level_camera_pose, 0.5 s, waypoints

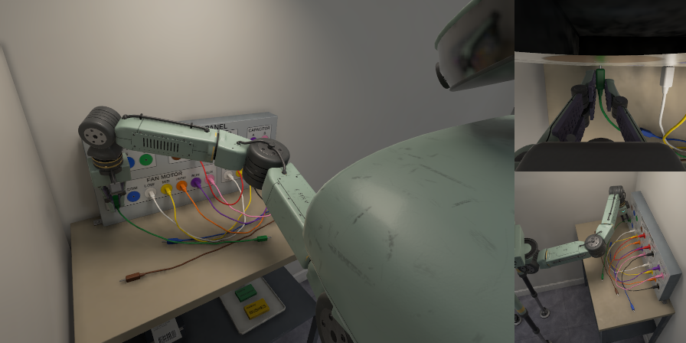R -359 432 611, -16 95 25, 84 0 54, 12. Base. Camera 529, 3 46 89, 100 -7 0
R410608403484595525584500554012 B500500500

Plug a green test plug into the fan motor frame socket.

R408608405481594529584501554000 B500501500
